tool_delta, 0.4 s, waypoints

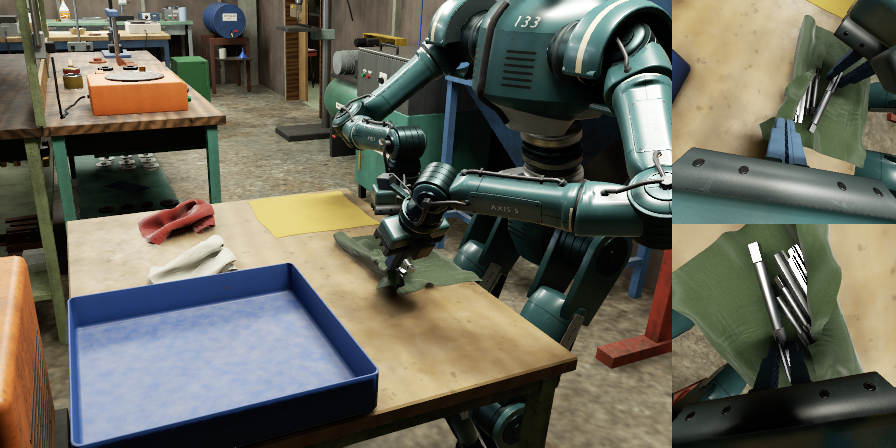R 131 485 1116, -1 100 4, -99 -1 -15, 15. L 109 458 975, -22 83 51, 88 -6 47, 1. Base. Camera 518, 1 37 93, 100 -2 0

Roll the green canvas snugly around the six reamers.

R510500498500499495486 L497503500500505504499 B500500500
